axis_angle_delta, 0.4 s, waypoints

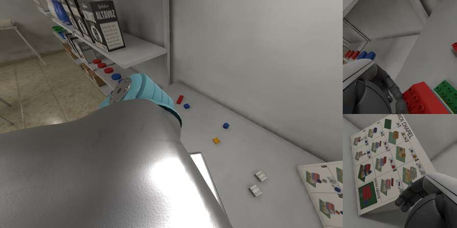R 469 -301 237, 0 0 -100, 96 29 0, 51, tips 15 14 124, 21 80 125, 4 79 125. L 28 591 83, 0 0 -100, 7 -100 0, 0, tips 18 -39 105, 19 -55 107, 6 -44 75. Base. Head 78 49. Camera 91 76 584, 14 65 -75, 98 -21 0

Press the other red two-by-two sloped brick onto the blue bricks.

right position: 0.0 0.1 0.0; gripper: 5.1; thumb: 0.0 -0.1 0.0; index: 0.0 0.0 0.0; middle: 0.0 0.0 0.0
left position: -0.3 -0.4 -1.7; rotation: -0.93 0.31 0.17 0.6; thumb: 0.0 -0.1 0.0; index: 0.0 0.1 0.0; middle: 0.0 0.0 -0.2
